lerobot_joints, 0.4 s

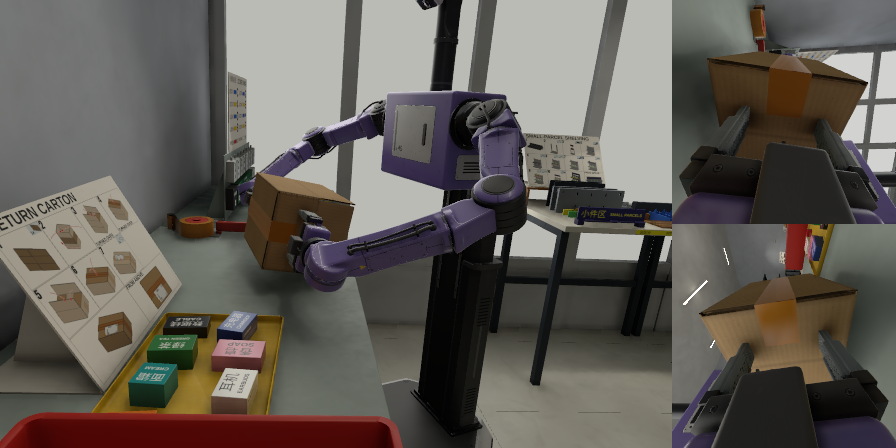R joints 58 55 91 81 20 -77 -22, 495 -142 154, -2 100 -1, 23 -1 -97, 94. L joints 46 51 111 76 8 -85 -10, 502 150 154, -7 -100 -1, -24 1 97, 94. Torso joints 823. Base. Camera 820 1062 438, -39 -88 -25, -92 39 5
{"right_j1.pos": 58.0, "right_j2.pos": 55.5, "right_j3.pos": 91.0, "right_j4.pos": 81.2, "right_j5.pos": 19.6, "right_j6.pos": -76.7, "right_j7.pos": -22.2, "right_grip.pos": 100, "left_j1.pos": 45.7, "left_j2.pos": 51.4, "left_j3.pos": 111.2, "left_j4.pos": 75.7, "left_j5.pos": 8.4, "left_j6.pos": -85.4, "left_j7.pos": -10.3, "left_grip.pos": 100, "t1.pos": 822.6, "forward.pos": 0.0, "left.pos": 0.0, "turn_left.pos": 0.0}

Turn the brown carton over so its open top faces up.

{"right_j1.pos": 59.2, "right_j2.pos": 56.6, "right_j3.pos": 86.2, "right_j4.pos": 84.1, "right_j5.pos": 23.5, "right_j6.pos": -69.6, "right_j7.pos": -5.8, "right_grip.pos": 100, "left_j1.pos": 45.9, "left_j2.pos": 54.2, "left_j3.pos": 106.1, "left_j4.pos": 80.1, "left_j5.pos": 11.3, "left_j6.pos": -75.4, "left_j7.pos": 5.2, "left_grip.pos": 100, "t1.pos": 822.7, "forward.pos": 0.0, "left.pos": 0.0, "turn_left.pos": 0.0}
